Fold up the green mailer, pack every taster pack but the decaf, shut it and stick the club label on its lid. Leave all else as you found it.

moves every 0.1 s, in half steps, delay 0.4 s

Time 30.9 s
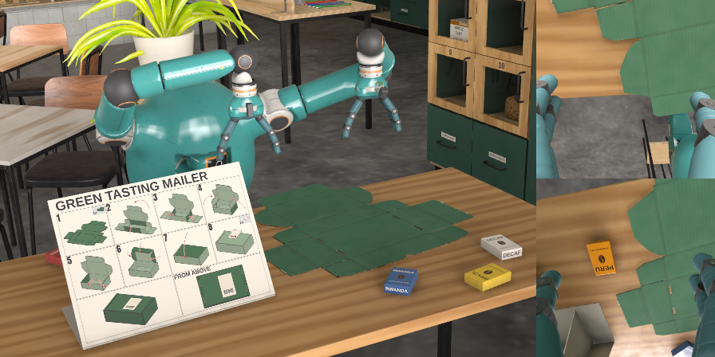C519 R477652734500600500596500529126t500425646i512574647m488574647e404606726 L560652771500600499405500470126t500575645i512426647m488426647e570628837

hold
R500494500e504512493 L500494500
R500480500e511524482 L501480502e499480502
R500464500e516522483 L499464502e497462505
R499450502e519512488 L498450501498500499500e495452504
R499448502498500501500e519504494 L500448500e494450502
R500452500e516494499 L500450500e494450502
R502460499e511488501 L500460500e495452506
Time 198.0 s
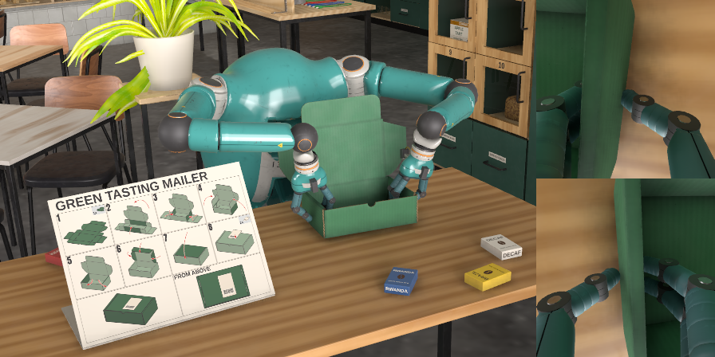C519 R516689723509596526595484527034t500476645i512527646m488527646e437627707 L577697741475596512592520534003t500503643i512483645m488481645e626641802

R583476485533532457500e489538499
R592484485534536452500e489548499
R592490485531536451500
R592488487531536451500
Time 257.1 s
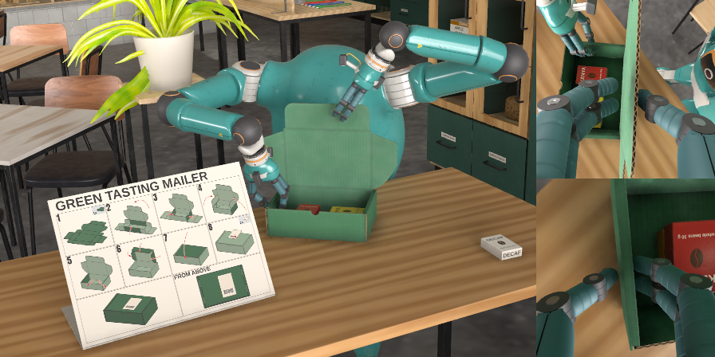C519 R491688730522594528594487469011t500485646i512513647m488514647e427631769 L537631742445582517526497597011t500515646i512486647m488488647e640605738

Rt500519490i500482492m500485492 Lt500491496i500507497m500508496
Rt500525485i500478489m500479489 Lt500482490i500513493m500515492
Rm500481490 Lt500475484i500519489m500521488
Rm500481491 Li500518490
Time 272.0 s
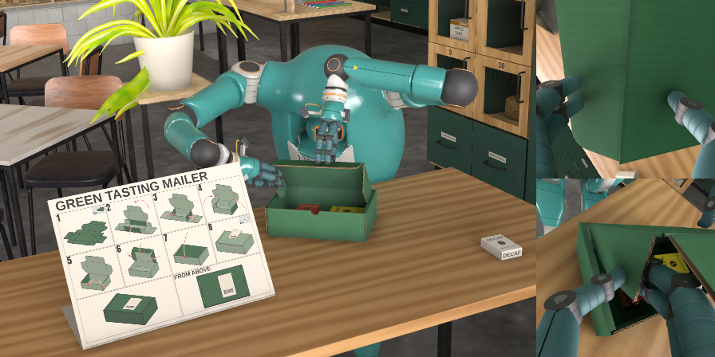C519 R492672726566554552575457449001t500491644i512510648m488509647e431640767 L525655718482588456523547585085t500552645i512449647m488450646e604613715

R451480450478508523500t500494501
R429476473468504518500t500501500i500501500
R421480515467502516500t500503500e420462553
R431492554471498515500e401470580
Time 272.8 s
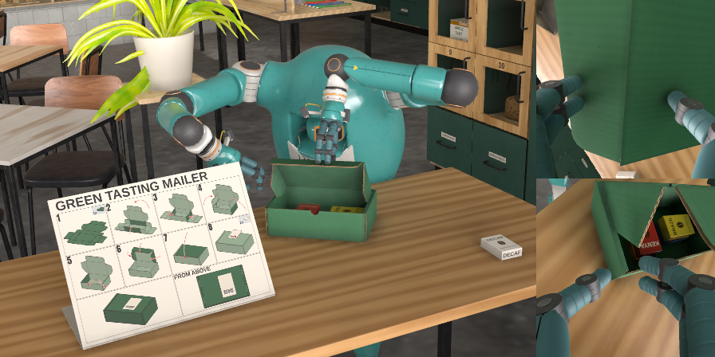C519 R475668719556576533580461454026t500477645i512521647m488521647e421628774 L525655718482588456523547585085t500552645i512449647m488449646e604613715

R547530628e460502568
R553534626506500498500e468504560
R569534605498500501500
R596536561487500504500
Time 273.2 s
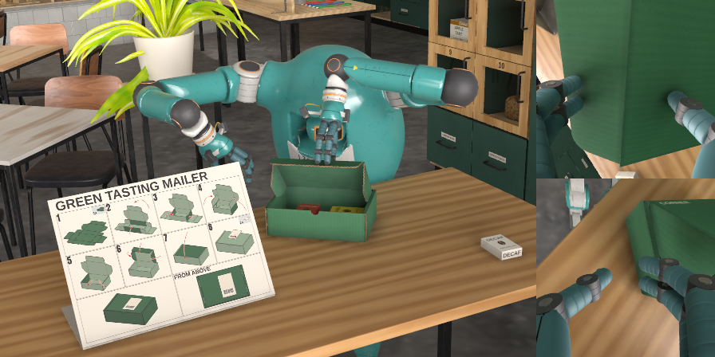C519 R473671743551582527583462459026t500478645i512521647m488521647e405627794 L525655718482588456523547585085t500552645i512449647m488449646e604613715

R616536517478500504500
R620532481473500506500
R608528463473500506500e563512406
R588524461480500504500e562508421 Lt500500501
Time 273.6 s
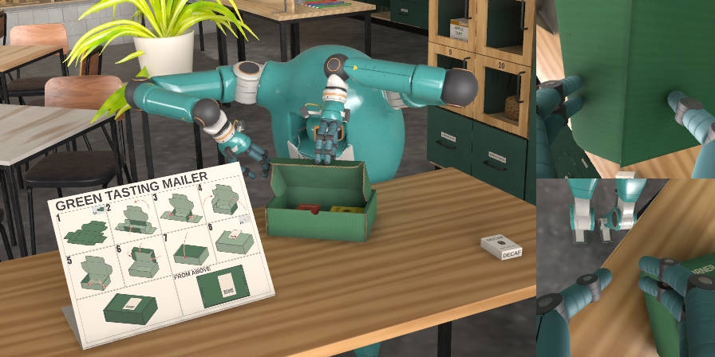C519 R486679766550583525583462460026t500478645i512521647m488521647e402628799 L525655718482588456523547585085t500552645i512449647m488449646e604613715

R570518462
R554516465
R536510474498500501500 Lt500499500
R517504487
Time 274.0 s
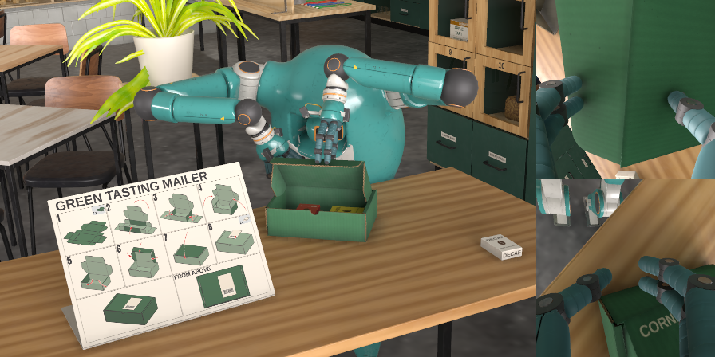C519 R509686762546588510585459468026t500478645i512521647m488521647e414632781 L525655718482588456523547585086t500552645i512449647m488449646e604613715

hold
hold
hold
L499506498510500499500
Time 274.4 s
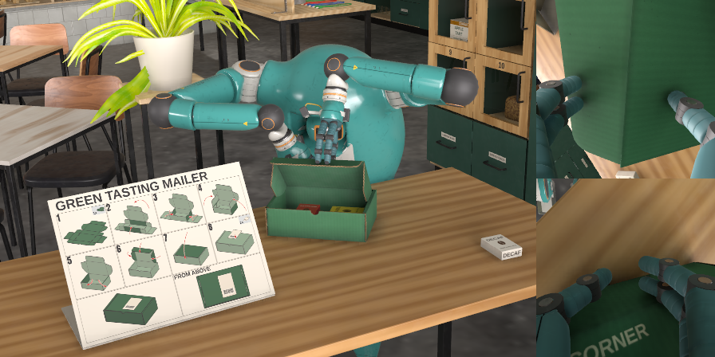C519 R519688756545589508586459469026t500478645i512521647m488521647e422634773 L525655718482588457523547585086t500552646i512449647m488449646e604613715

L499510496518500497500m500501501
L499514496522500496500
L499516496523500493500m500502501
L499520498527500492500
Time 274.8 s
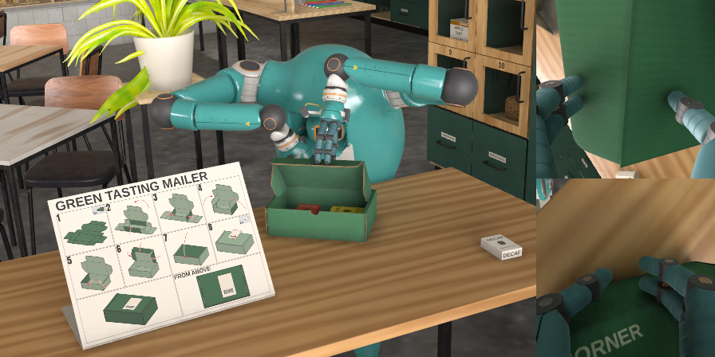C519 R520688756545589507586459469026t500478645i512521647m488521647e422634773 L525655718482589459523545587085t500551646i512449647m488449646e605613715

L501526502531500493500m500503500
L502534506531500493500m500504500
L503538510529500493500i500501500
L504540513521500494500m500505500
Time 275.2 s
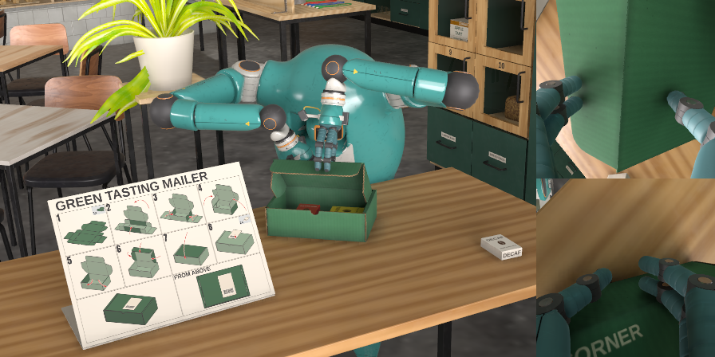C519 R519688756545589507586459469026t500478645i512521647m488521647e422634773 L525658717487596475524528593086t500551646i512449647m488448647e604615714

L505540517515500495500i500503500m500506500
L503538518513500496500m500507500
L504534513511500497500m500507501
L502530506513500496500i500504501m500507501
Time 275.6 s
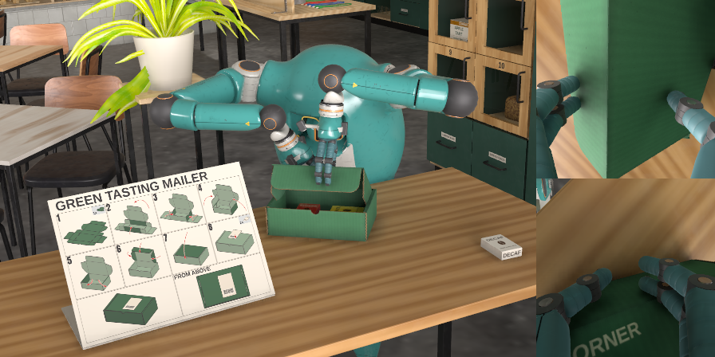C519 R520688756545589508586459469026t500478645i512521647m488521647e422634773 L525666719491599494525508596087t500551646i512447646m488446646e604620713

L499526498516500497500m500507501
L497524490514500498500t500499500m500505501
L496520487511500497500t500495500i500506500m500506500
L497514490508500498500
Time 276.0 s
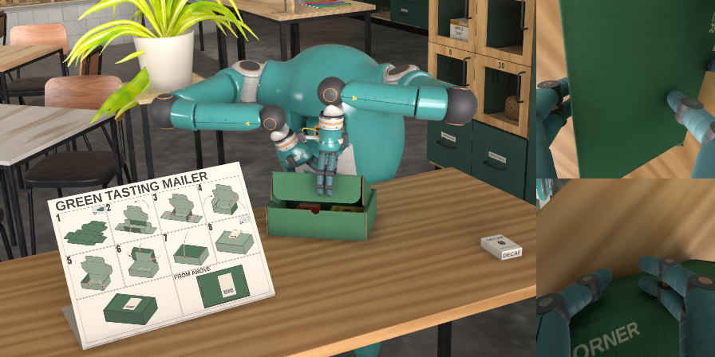C519 R520688756545589507586459469026t500478645i512521647m488521647e422634773 L526672721494600502525500597086t500551646i512448646m488448646e604624713

Lt500492500i500506500m500506500
Lt500490500i500507500m500507500
Rm500501499 Lt500492500i500505500m500505500
Lt500494500i500503500m500504500
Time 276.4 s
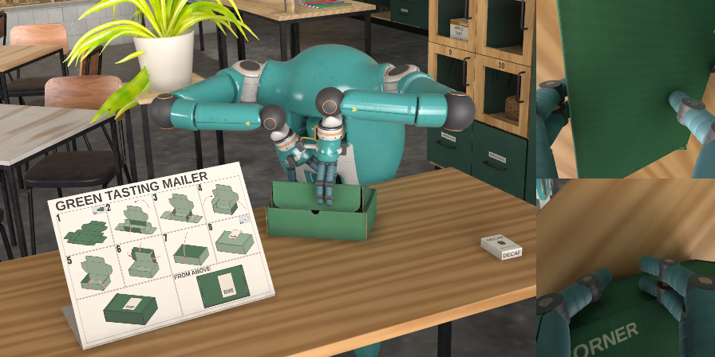C519 R519688756545589507586459469026t500478645i512521647m488521647e422634773 L525676719496599511525490596087t500554645i512450647m488449646e602627713

L499502498t500495500i500502500m500502500
Rm500501500 Lt500496501
L499500496494500502500t500500501i500498501m500498501
Rm500501501 L499500496490500501500t500507501i500490501m500491501
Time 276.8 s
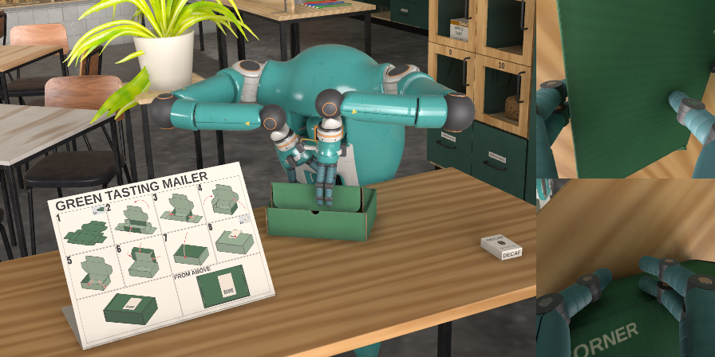C519 R519688756545589507586459469026t500478645i512521647m488521646e422634773 L525676720496599512525490596085t500553645i512451646m488450646e602627713

L498502494t500510501i500486500m500487500
L498506492494500502500t500511500i500488499m500489499
L497508490t500510499i500493499m500493499
L499510490496500501500t500507499m500497500
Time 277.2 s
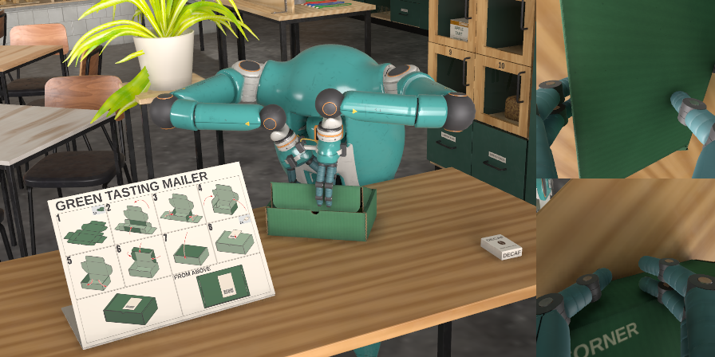C519 R519688756545589507586459469026t500478645i512521647m488521646e422634773 L525675719495599509525493597094t500557645i512446647m488445647e603627713

L497512490494500500500t500503499e502498499
L498512492e502498499
L500514492t500497501e500500500
L499516490494500502500t500495502
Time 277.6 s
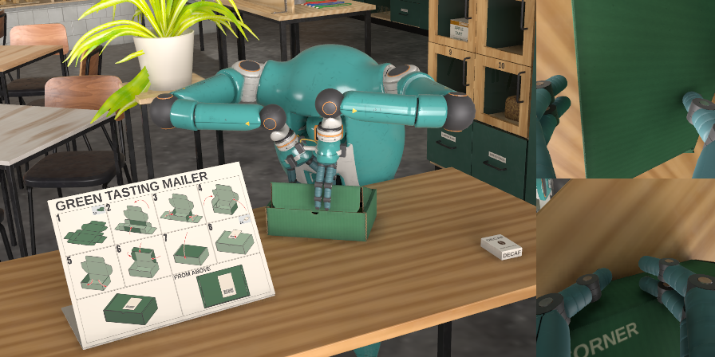C519 R520688756545589507586459469026t500478645i512521647m488521647e422634773 L524676717494600507525494597118t500570645i512435646m488435646e602627713

L498516488t500492503
L499516490492500502500t500490504
L500512492492500500500t500488504
Rm500499500 L500512494492500500500t500487504
